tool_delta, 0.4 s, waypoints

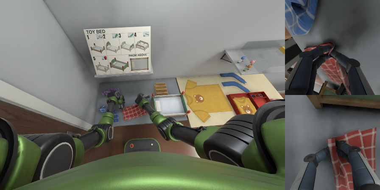R 11 985 432, 20 98 2, 24 -3 -97, 0, tips 0 -3 144, 12 6 148, -12 11 144. L -190 977 377, 16 92 -37, 21 33 92, 0, tips 0 2 145, 12 -11 145, -12 -8 148. Base. Camera 1004, 0 88 47, 100 0 0

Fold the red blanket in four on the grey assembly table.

R500504500500500500502t500488501i500508499m500506502 L500500500t500479487i500511495m500521490 B500500500
